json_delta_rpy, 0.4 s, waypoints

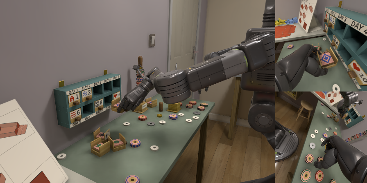R 301 -217 132, 0 0 -100, 26 97 0, 45, tips 15 6 124, 15 88 125, 6 44 74, -10 40 66, -21 39 59. L 550 304 141, 58 3 -82, 5 -100 0, 35, tips 15 -12 124, 15 -79 125, 7 -45 63, -10 -42 57, -22 -41 51. Base. Camera 13 1037 499, 50 -81 -29, -85 -52 -1

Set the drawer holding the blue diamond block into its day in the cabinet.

{"right": {"position": {"x": -0.2, "y": 0.7, "z": 0.2}, "rotation": {"roll": -0.1, "pitch": -0.3, "yaw": 0.1}, "thumb": {"thumb_x": 0.0, "thumb_y": 0.1, "thumb_z": 0.0}, "index": {"index_x": 0.0, "index_y": 0.2, "index_z": 0.0}, "middle": {"middle_x": 0.0, "middle_y": 0.0, "middle_z": 0.1}, "ring": {"ring_x": -0.1, "ring_y": -0.9, "ring_z": -0.8}, "little": {"little_x": 0.3, "little_y": 0.0, "little_z": 0.0}}, "left": {"position": {"x": 27.8, "y": 0.6, "z": 10.0}, "rotation": {"roll": 0.1, "pitch": -1.1, "yaw": -3.0}, "grip": 0.20, "thumb": {"thumb_x": 1.4, "thumb_y": -25.0, "thumb_z": -4.1}, "index": {"index_x": 2.8, "index_y": 23.5, "index_z": -4.9}, "middle": {"middle_x": 0.0, "middle_y": -0.2, "middle_z": -0.4}, "ring": {"ring_x": -0.1, "ring_y": -0.3, "ring_z": -0.2}, "little": {"little_x": 0.7, "little_y": 0.7, "little_z": 0.4}}, "base": {"forward": 0.0, "left": -0.4, "turn_left": 0.0}}
